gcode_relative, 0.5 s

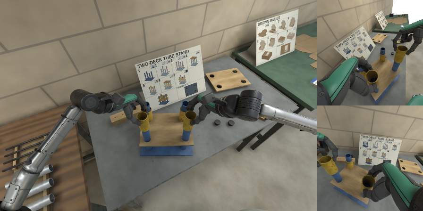R 495 85 290, -13 43 -89, 98 18 -5, 35, tips 16 21 124, 24 71 125, 7 70 125, -11 43 56, -22 42 51. L 481 272 293, -17 -42 -89, -96 29 4, 35, tips 15 -20 124, 24 -70 126, 6 -70 126, -10 -43 56, -22 -41 51. Base. Camera 173 163 770, 61 8 -79, 8 -100 -4

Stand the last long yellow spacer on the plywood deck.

T1 G91 G1 X0.3 Y0.6 Z-61.5 A0.0 B0.0 C0.0 S20.3
T2 G91 G1 X-0.6 Y0.7 Z-62.2 A0.0 B0.0 C0.0 S20.8
